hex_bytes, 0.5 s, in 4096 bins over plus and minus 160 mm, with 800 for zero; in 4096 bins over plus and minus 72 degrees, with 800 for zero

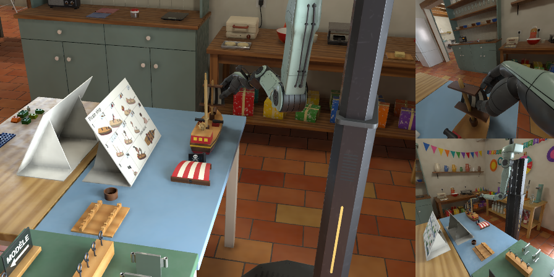R 76 784 1992, -69 71 13, 5 -13 99, 31, tips 19 32 148, 30 83 150, 9 80 149, -13 49 79. Base. Camera 963, 1 45 89, 100 -1 0

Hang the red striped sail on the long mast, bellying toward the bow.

7FD804794800800800CB97FA8307FF8057B88027FF7D57FE800800800800800800
